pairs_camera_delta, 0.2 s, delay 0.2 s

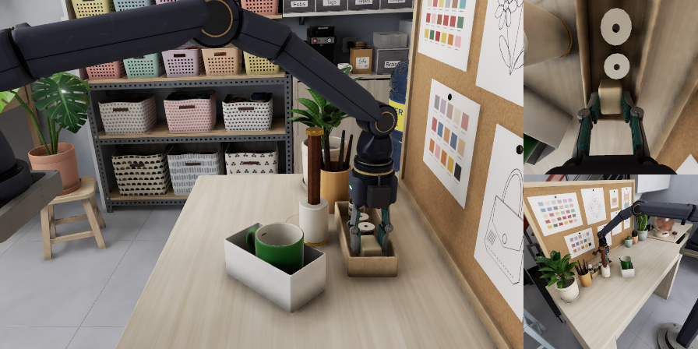R 191 121 765, 4 93 38, 100 -5 2, 35. Camera 454, -4 -92 -38

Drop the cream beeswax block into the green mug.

position x=-1 y=-14 z=-6 grip=-7
